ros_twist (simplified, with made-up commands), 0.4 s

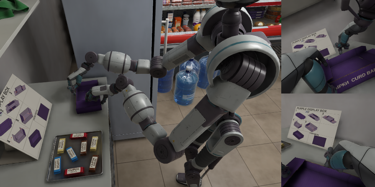R 862 -107 60, -7 44 -89, 92 37 11, 0, tips 50 100 105, 29 68 154, 8 43 95. L 715 -45 61, 42 -6 -90, -86 -35 -38, 53, tips 22 -7 153, 22 -106 154, 9 -54 91. Base. Camera 276 881 948, 12 -75 -65, -99 -15 -1

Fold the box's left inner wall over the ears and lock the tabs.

right_twist: {linear: {x: 0.000, y: 0.000, z: 0.000}, angular: {x: 0.00, y: 0.00, z: 0.00}}
right_gripper: {position: 0.000}
right_thumb: {thumb_x: 0.000, thumb_y: 0.000, thumb_z: 0.000}
right_index: {index_x: 0.006, index_y: 0.002, index_z: 0.003}
right_middle: {middle_x: 0.000, middle_y: 0.000, middle_z: 0.000}
left_twist: {linear: {x: 0.003, y: 0.000, z: -0.007}, angular: {x: -0.01, y: 0.22, z: -0.03}}
left_gripper: {position: 0.051}
left_thumb: {thumb_x: 0.000, thumb_y: 0.000, thumb_z: 0.000}
left_index: {index_x: 0.000, index_y: 0.000, index_z: 0.000}
left_middle: {middle_x: 0.000, middle_y: 0.000, middle_z: 0.000}
cmd_vel: {linear: {x: 0.000, y: 0.000}, angular: {z: 0.000}}
